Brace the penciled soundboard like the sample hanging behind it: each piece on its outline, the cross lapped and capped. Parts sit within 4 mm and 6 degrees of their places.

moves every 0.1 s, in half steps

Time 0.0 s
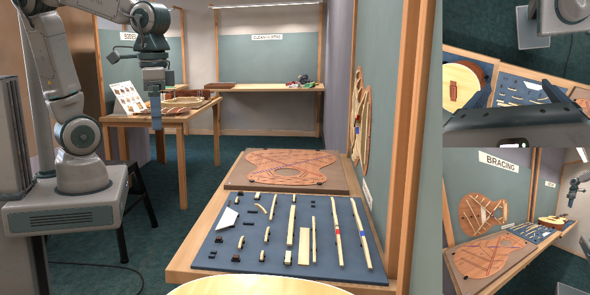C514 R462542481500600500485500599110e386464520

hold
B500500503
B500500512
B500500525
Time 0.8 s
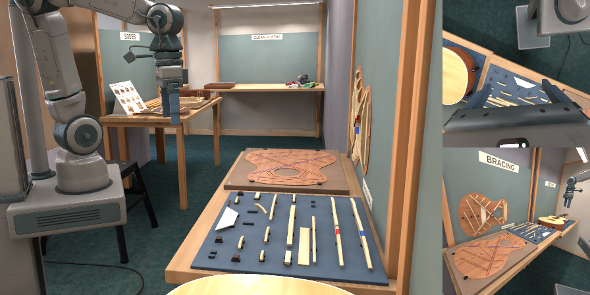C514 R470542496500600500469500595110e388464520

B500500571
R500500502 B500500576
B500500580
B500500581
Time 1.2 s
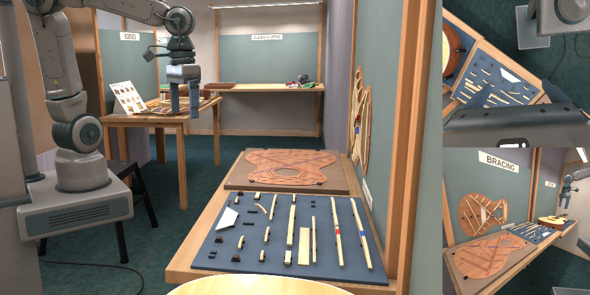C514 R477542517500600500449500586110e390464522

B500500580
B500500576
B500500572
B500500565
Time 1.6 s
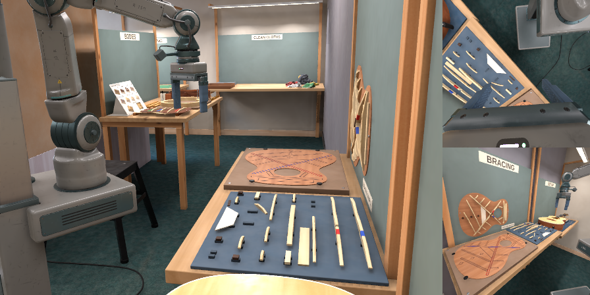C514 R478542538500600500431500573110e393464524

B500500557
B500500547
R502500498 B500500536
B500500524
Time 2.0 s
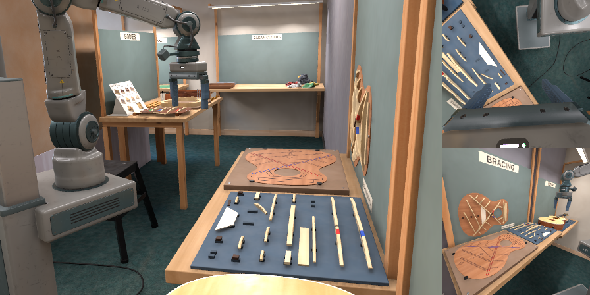C514 R477542550501600500422500563110e394464526

B500500512
B503500503
B512500499
B524500499
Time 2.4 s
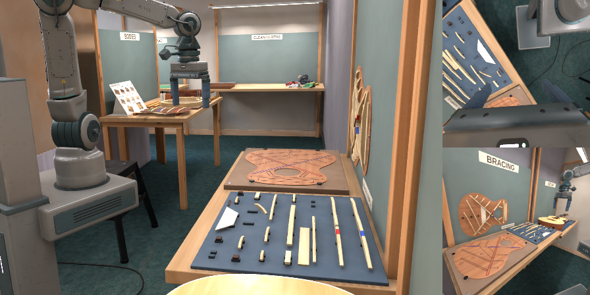C514 R478542553501600500422500562110e396464528

B536500500
B546500500
B554500500
B560500500
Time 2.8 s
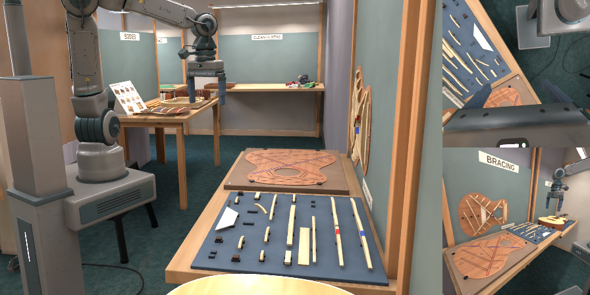C514 R491542570501600500422500562110e407464542

B565500500
R500500500 B567500500
B567500500
B564500500
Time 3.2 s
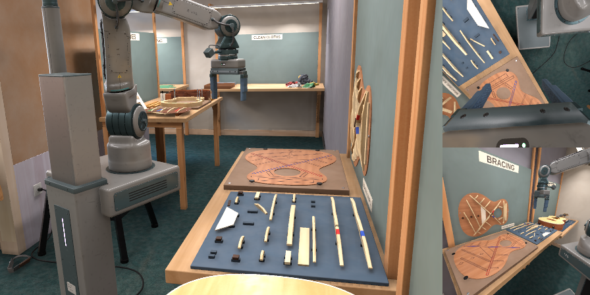C514 R509542592501600500422500562110e424464564

B560500500
B553500501
B544500501
B533500500
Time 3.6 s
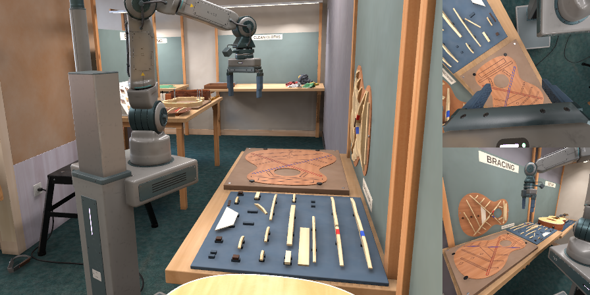C514 R522542609500600500421500562110e439464582

B522500500
B510500500
B502500496
B499500486
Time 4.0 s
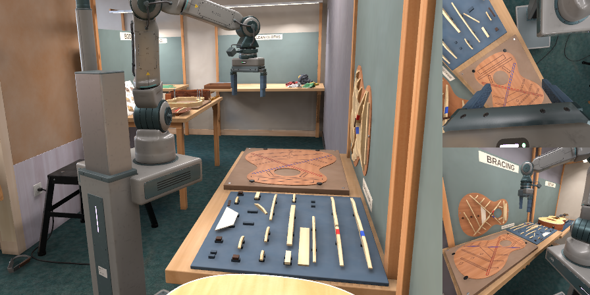C514 R524542611501600500422500562110e442464587

B499500473
R502500500 B500500461
B500500451
B500500442
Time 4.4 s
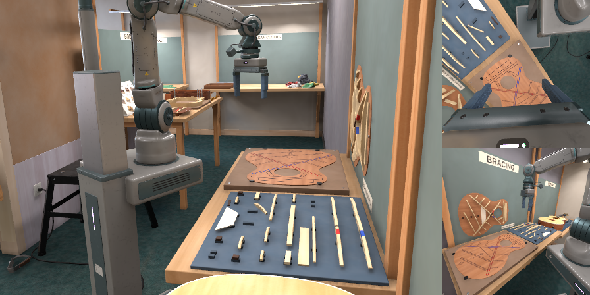C514 R526542599501600500430500571110e441464585

B500500435
B501500429
B501500424
R500500498 B500500420
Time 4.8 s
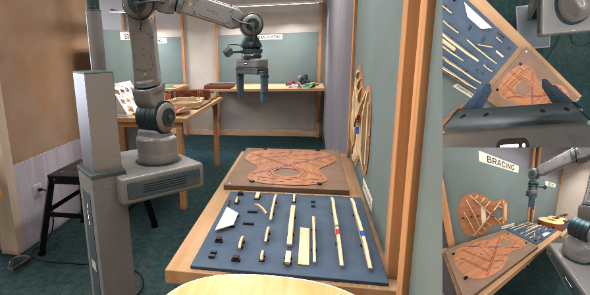C514 R525542579500600500446500584110e439464583

R500500498 B499500418
B500500419
B500500422
B500500426
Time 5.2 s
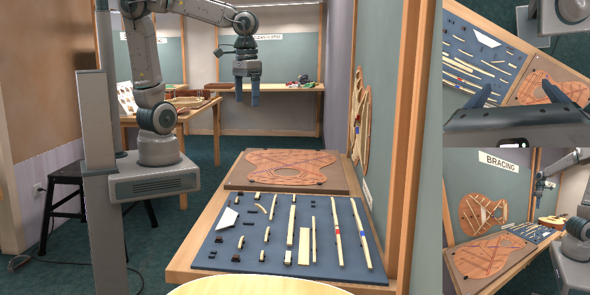C514 R520542560500600500465500594110e436464581

B500500432
B500500439
B500500448
B500500458
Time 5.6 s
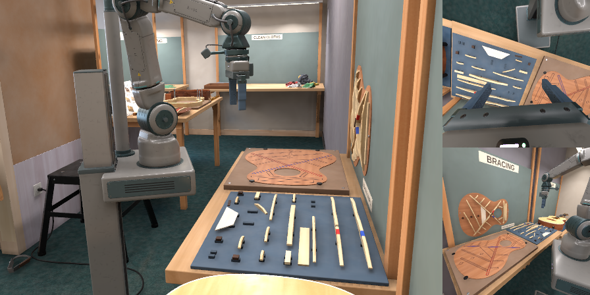C514 R511542542500600500484500599110e434464580

R500500502 B500500470
B500500481
hold
hold
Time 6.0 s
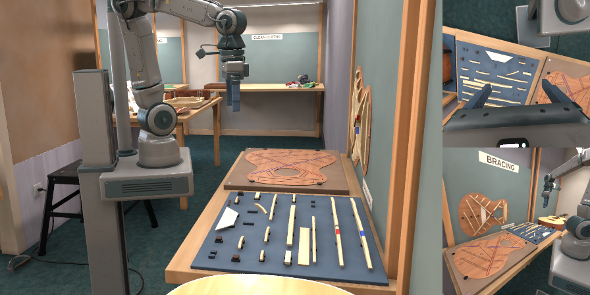C514 R508542539500600500489500599110e433464580

hold
B500500500
R502498500
R507492494496496501500
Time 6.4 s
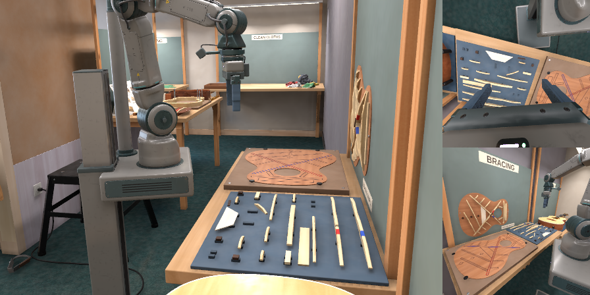C514 R509542539500600499489501599110e433464580

R514486491494494499500e518496516
R524478487490490500500e528494526
R533472482488486501500e539492530
R541470481484482502500e550492532
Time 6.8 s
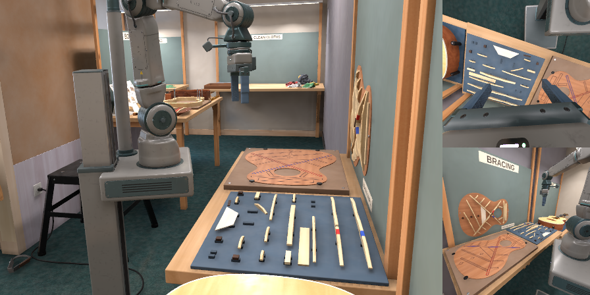C514 R514537535501600491480508598110e439463584

R550470477482478504500e561496534
R560472474483474506500e572500531
R570478472483472508500e584504526
R575488469484468510500e592508518
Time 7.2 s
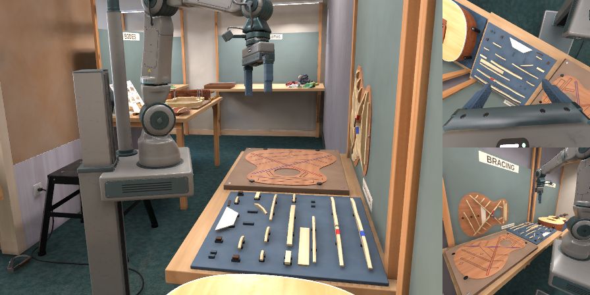C514 R527531530499598479461519590110e454463591

R582500465487464513500e600516507
R588516462491462514500e605524493
R591534457495462515500e606534479
R588550454500460516500e605540464
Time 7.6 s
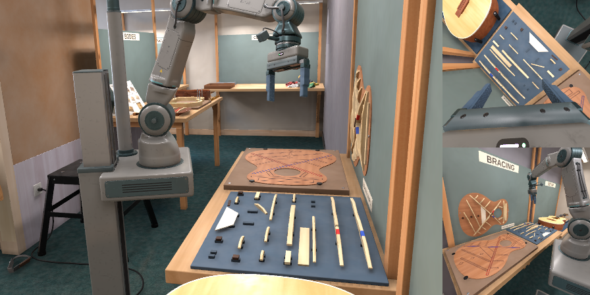C514 R544534523495596472439519577110e476468590

R583566449503460516500e600548451
R578580446509460514500e591554439
R569590444513460511500e578562427
R559594442516462507500e564564420
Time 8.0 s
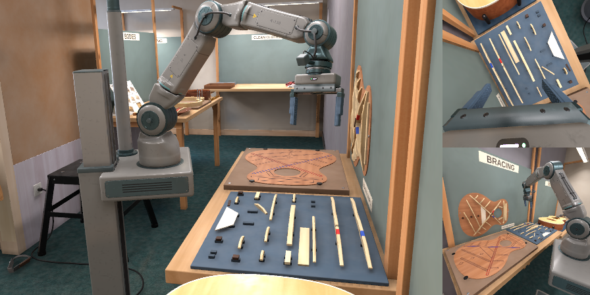C514 R562553511491597477415505553110e496479578

R549596442517466504500e551566417
R536596443518470500500e539564416
R527592447518474498500e527564418
R520582451518478496500e516560425
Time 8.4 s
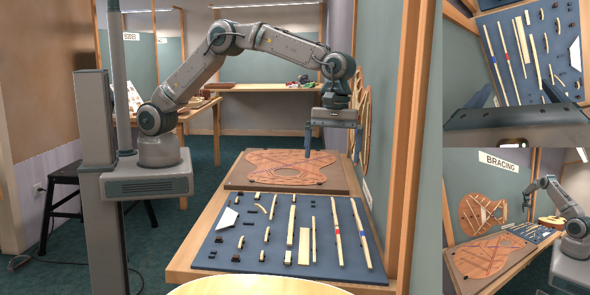C514 R570573499493599489406498534110e506494560

R515570456517480492500e510554432
R508560461515484493500e502546442
R503550469511488493500e498540453
R503536477509492494500
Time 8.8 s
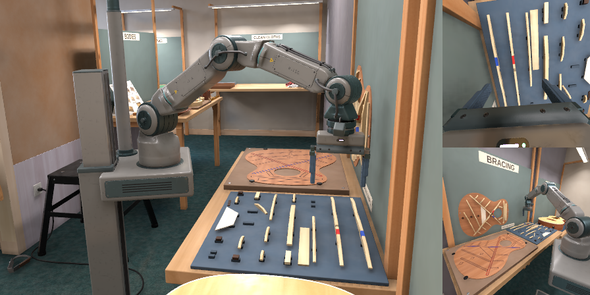C514 R572585491498600498403499523110e507505547

R501524485505494495500
R500512492
hold
hold
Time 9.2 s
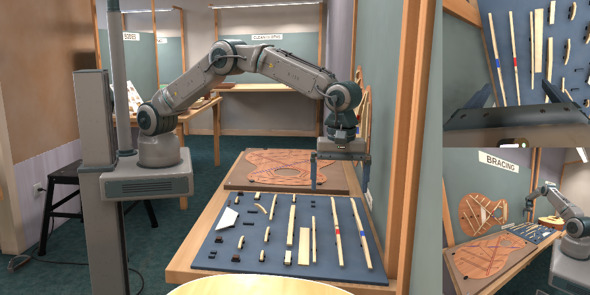C514 R572587489500600500402500521110e507507544

hold
R501520512500500500460
R503542524500500500460
R505554530500500500460
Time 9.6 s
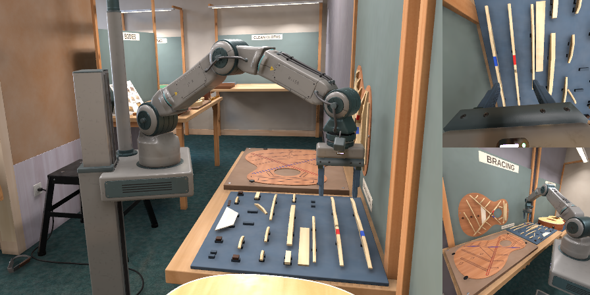C514 R572592492500600500402500521070e507507545

R506558525500500498460
R502562520500500498471
R502562516
R502554510
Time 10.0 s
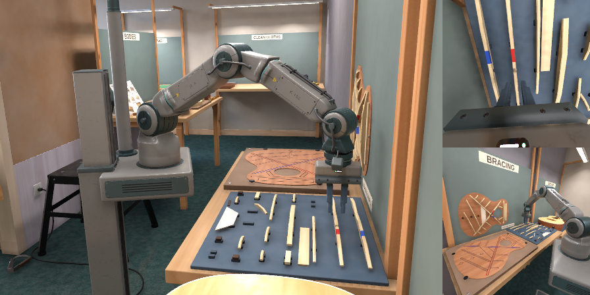C514 R573606496501600500402501521020e510510545

R501544504
R500532500
R500524500
R500516500
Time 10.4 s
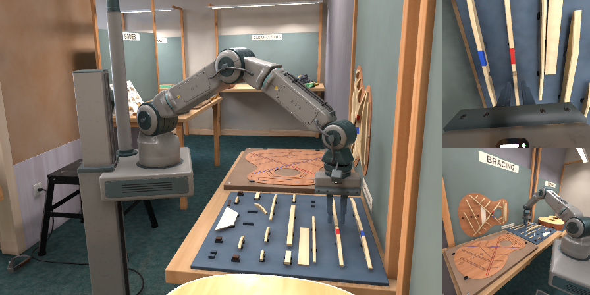C514 R573613497501600500402501521020e511513544

R500512500
R500506500
hold
hold
hold
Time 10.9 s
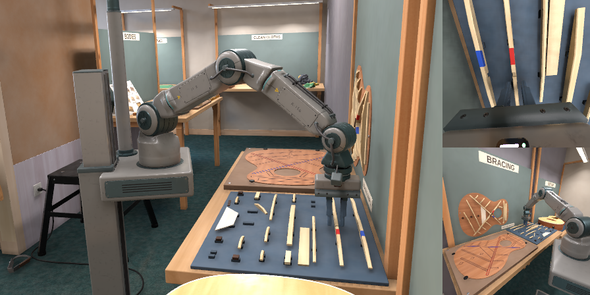C514 R573614497501600500402501521020e512514544

R500500500498500500480
hold
hold
hold
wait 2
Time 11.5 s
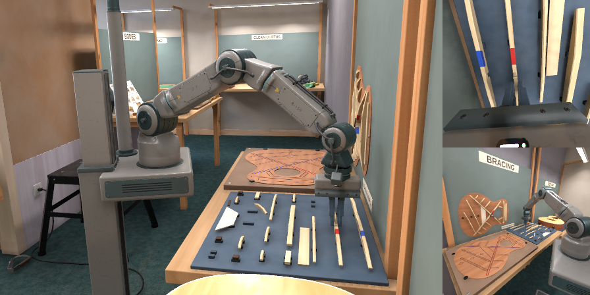C514 R573614497501600499402501521007e512514544

R500480500
R500458502
R499444513500496500500
R496442530502492500500
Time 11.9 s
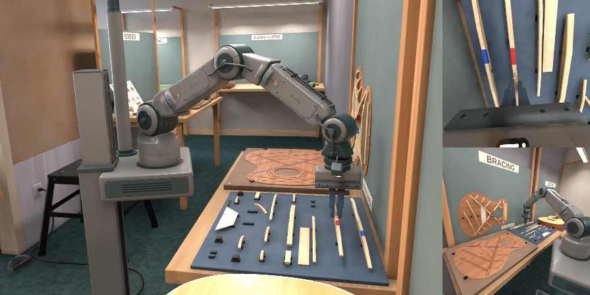C514 R573607498501600499402501520007e510510546

R496448556502488500500
R495460579500486500500
R493474598500484500500
R491484607500484502500
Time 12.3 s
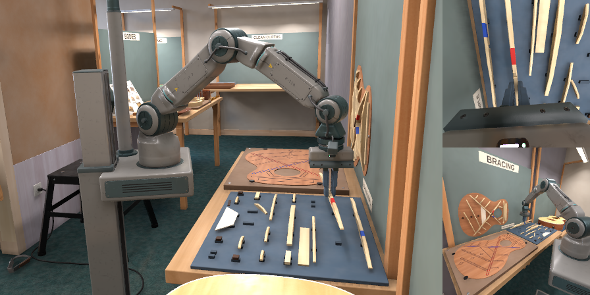C514 R572598513502600499401502510007e506498554

R489492609500482502500
R490496611500482500500
R490498611502484500500
R490498611502484502500
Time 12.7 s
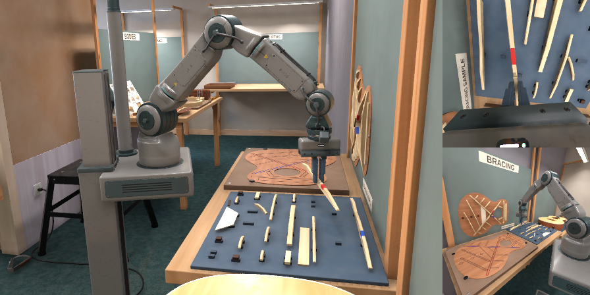C514 R570597536502600499400501497007e503489565

R490500611500484502500
R491498608500484500500
R489498609500482500500
R489498609500482500500e495480552
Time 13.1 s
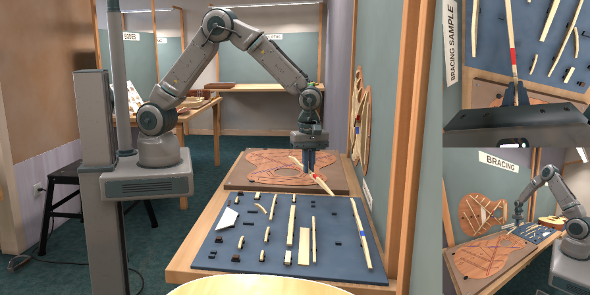C514 R568597560501600500401501485007e501483575

R492500610500484502500
R492498610500484502500
R489498609502484500500
R489500609502484500500
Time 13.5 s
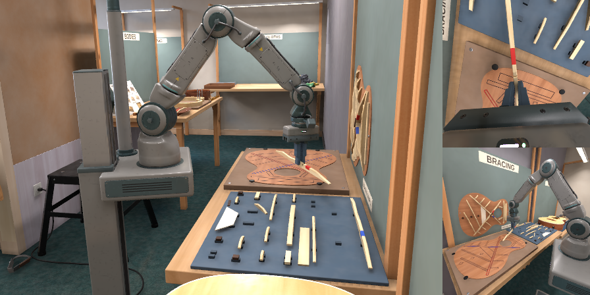C514 R566597581501600500403500474007e500480585

R489500609500482500500
R491500608500482502500
R489498609500484502500
R489500609500484500500
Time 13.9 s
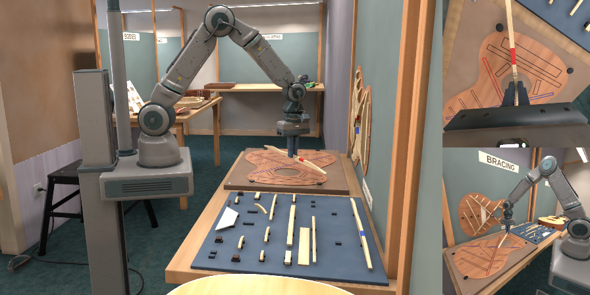C514 R563597607500600500408500461007e500479594

R492502610500484500500
R491504608502484500500
R493508596502484500500
R493512581500486500500
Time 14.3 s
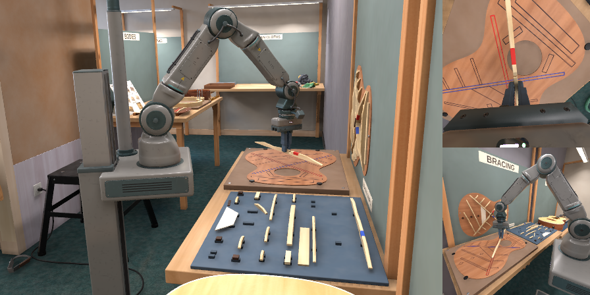C514 R562598627500600500412501452007e501481603

R493514563500490500500
R495512544500494500500
R497508525
R499506513502498500500
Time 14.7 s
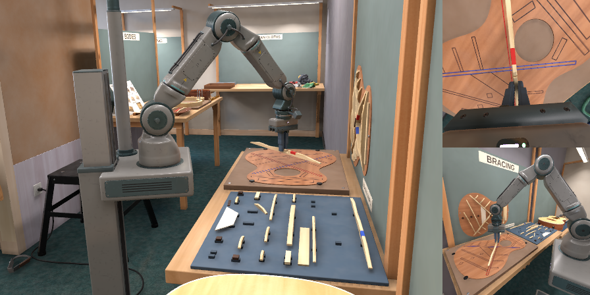C514 R560600640500600500416500446007e503483608

hold
R500500500
hold
hold
hold
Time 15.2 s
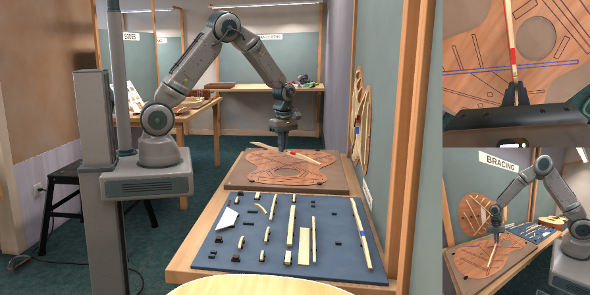C514 R560601641501600501416501445007e504483608

R503512503498500500500
R505524505
R508532507498500500500
R505530503498500498500
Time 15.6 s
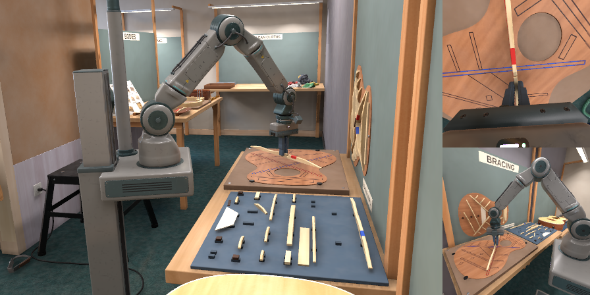C514 R562606642500600500416500445007e506486610

R502530502
R500530502
R500526500
R500520500
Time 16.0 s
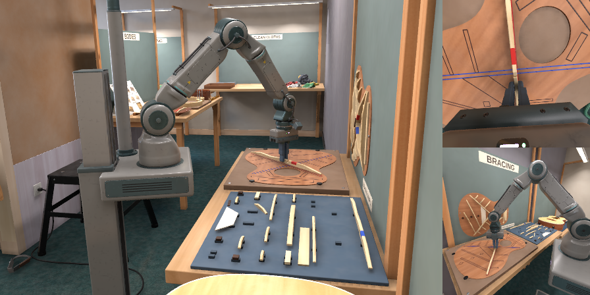C514 R562612642501600499416500445007e509489612

R500514500
R500510500
hold
hold
R500508498500500500513
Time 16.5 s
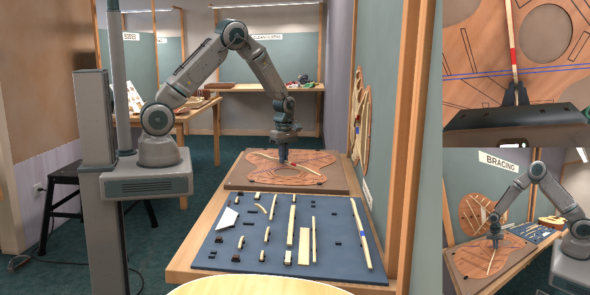C514 R562613642501600499416500445007e510490612

hold
R502506500
hold
hold
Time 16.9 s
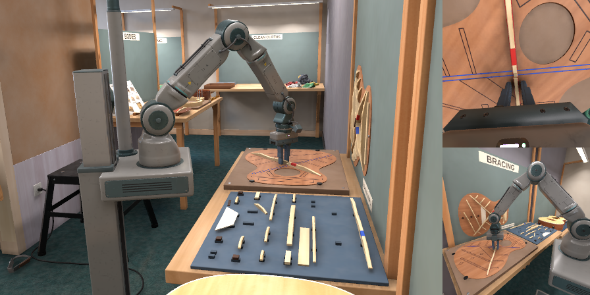C514 R562614642501600499416501445020e511490612

hold
R500480498
R500458498e477478499
R502442489500504500500
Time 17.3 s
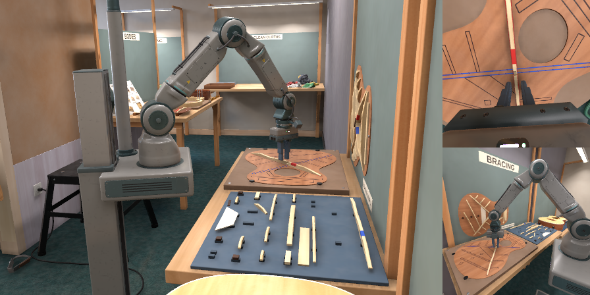C514 R562608641501600499416501446020e508488612

R503440477500508500500
R507446449500510500500
R508456425500512502500
R512470405500514502500
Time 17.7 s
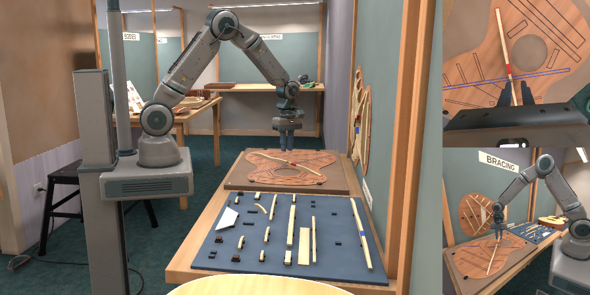C514 R563598632501600499413500451020e502482606

R514484397500516500500
R513494393500516500500
R513498393500516500500
R513500393500516500500
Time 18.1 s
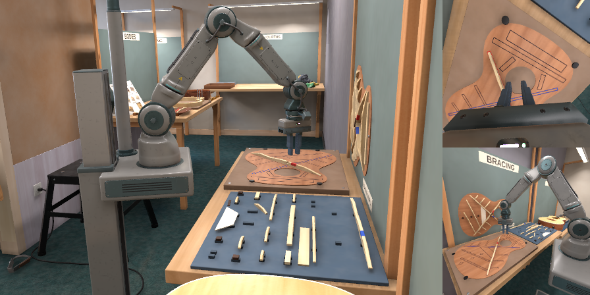C514 R566596606501600500407500463020e501480596

R513500395500514500500
R513500395500514500500
R513500393500516500500
R513502393500516500500
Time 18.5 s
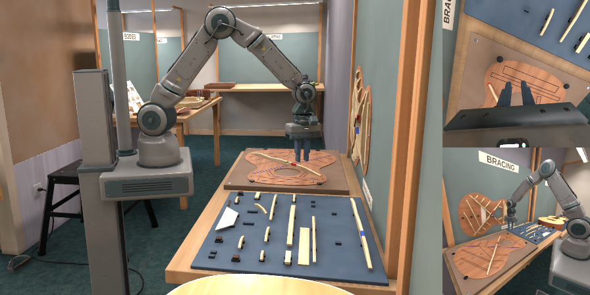C514 R569596583500600500403500474020e501481586

R513502393500516500500
R513500393500516500500
R513500393500514500500e510518463
R515502394500514500500
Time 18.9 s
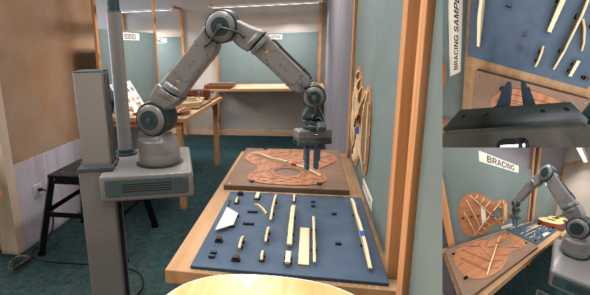C514 R572596563500600500401500484020e503485577

R515502394500516500500
R513500393500516500500
R513500393500516500500
R513500393500516498500
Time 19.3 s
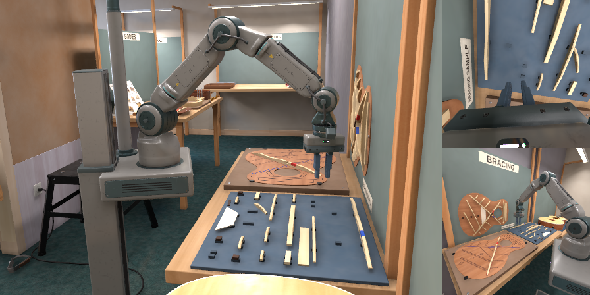C514 R575596538500600500400500497020e506491567

R513502393500516498500
R513502393500514500500
R513502393500514500500
R515502392500516500500
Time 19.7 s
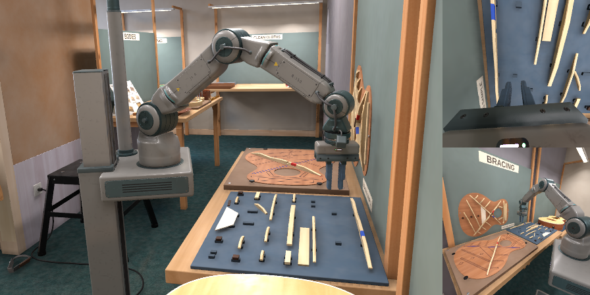C514 R578596515500600501400500508020e509500556

R513502395500516500500
R512502405500514500500
R510502418500512498500
R508500437498508498500
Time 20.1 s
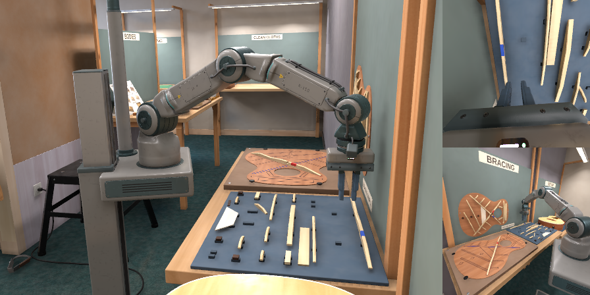C514 R580596495500600501402500518020e512513545

R504500454498506500500
R504500472500504500500
R502500483
hold
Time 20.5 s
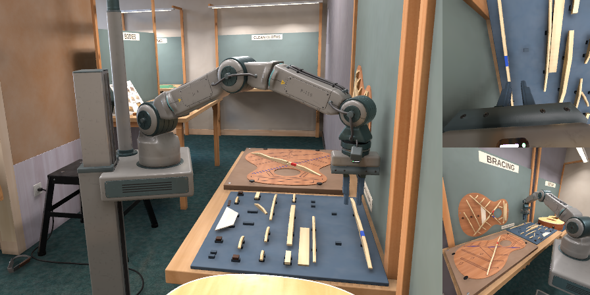C514 R581596490500600501402500520020e513519541

hold
hold
hold
hold
R510516510499502496500
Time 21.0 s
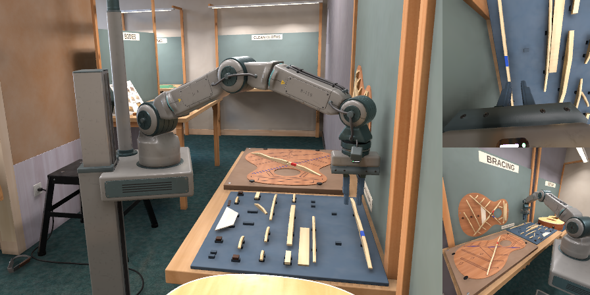C514 R581596490500600501402500520020e513519541

R522534518496502493500
R525546519496500491500
R522546516495500489500
R516544509495502489500
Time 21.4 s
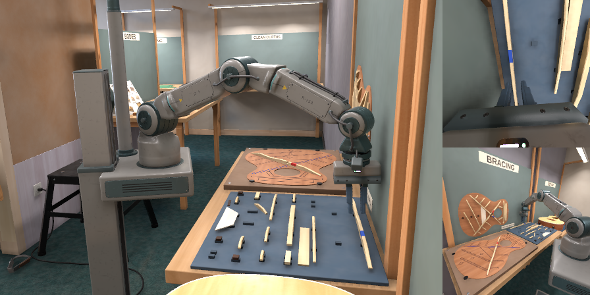C514 R585604493506600499402506520020e514519543

R511540504496502491500
R506532501
R502524500
R502518500
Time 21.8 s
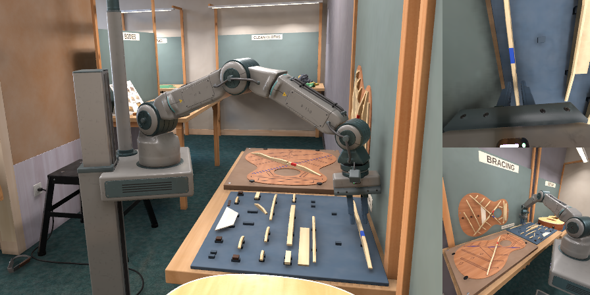C514 R587612494511599496403512521020e515521543

R502514500
R502506500
hold
hold
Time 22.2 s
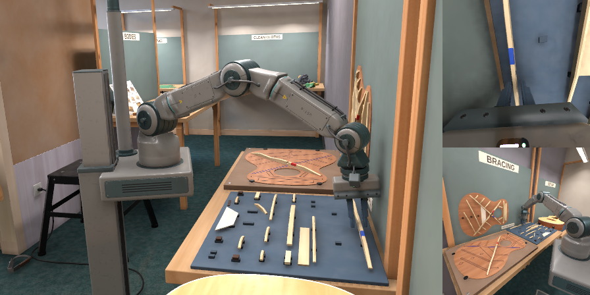C514 R588614493512599496403512521020e515522542

R500500500500500502480
hold
hold
hold
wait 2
